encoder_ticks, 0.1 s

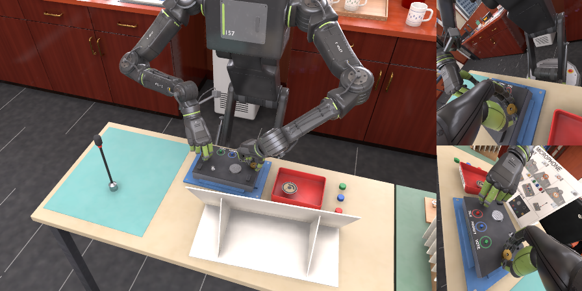R joints 42 33 -66 112 35 -65 29, 427 -35 863, -1 1 -100, 76 66 0, 17, tips 15 30 124, 24 62 126, 6 63 125, -10 43 56, -22 41 51. L joints 71 38 -93 80 116 -73 -95, 429 141 861, 0 0 -100, 62 78 0, 17, tips 15 -30 125, 24 -63 125, 6 -61 125, -10 -42 56, -22 -42 51. Torso joints 471. Base. Camera 1280 328 1789, -68 -25 -69, -32 95 -2
2523,2429,1302,3324,2449,1310,2376,17,15,30,124,24,62,126,6,63,125,-10,43,56,-22,41,51,2858,2476,996,2962,3365,1215,965,17,15,-30,125,24,-63,125,6,-61,125,-10,-42,56,-22,-42,51,471,0,0,2048

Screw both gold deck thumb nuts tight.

2448,2336,1338,3351,2204,1092,2668,2,17,41,121,23,56,124,6,58,123,-10,43,56,-21,41,51,2881,2372,969,2864,3341,1037,719,2,16,-43,121,23,-58,124,6,-57,123,-10,-42,57,-21,-42,51,472,0,0,2048
